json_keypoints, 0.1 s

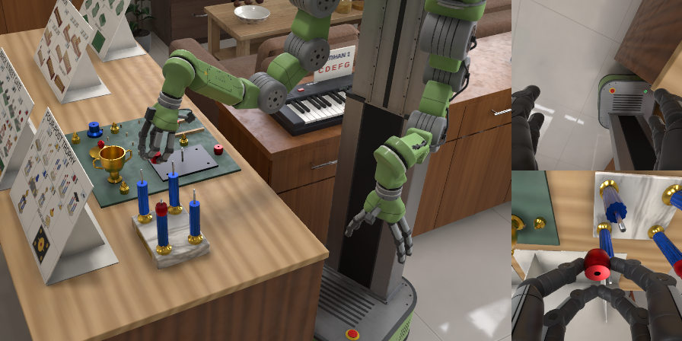R 574 -349 987, 37 -12 -92, 31 95 0, 23, tips 18 -19 147, 18 20 147, -18 6 145, -18 -5 145. L 383 252 908, 0 0 -100, 0 -100 0, 126, tips 18 74 147, 18 -74 147, -18 -74 147, -18 74 147. Base. Camera 1532 731 1956, -65 -49 -58, -63 78 4
{"right": {"points": [529.5, -334.1, 1098.0, 567.0, -369.6, 987.5, 580.4, -328.7, 987.3], "thumb": [18.1, -18.6, 146.7], "index": [18.4, 20.4, 146.5], "middle": [-18.4, 5.9, 145.4], "ring": [-18.4, -4.7, 145.3]}, "left": {"points": [383.7, 251.6, 1028.0, 383.5, 178.6, 907.9, 383.5, 324.7, 908.0], "thumb": [18.4, 74.0, 146.6], "index": [18.4, -74.1, 146.5], "middle": [-18.4, -74.1, 146.5], "ring": [-18.4, 74.1, 146.5]}, "base": [0.0, 0.0, 0.000]}

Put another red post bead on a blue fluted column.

{"right": {"points": [540.3, -294.2, 1120.1, 583.0, -317.9, 1009.5, 589.2, -290.2, 1009.6], "thumb": [18.1, -4.9, 141.3], "index": [18.4, 0.0, 139.0], "middle": [-18.4, -10.6, 137.0], "ring": [-18.4, 12.1, 136.3]}, "left": {"points": [383.7, 251.8, 1027.9, 383.5, 178.7, 908.0, 383.5, 324.8, 907.9]}}
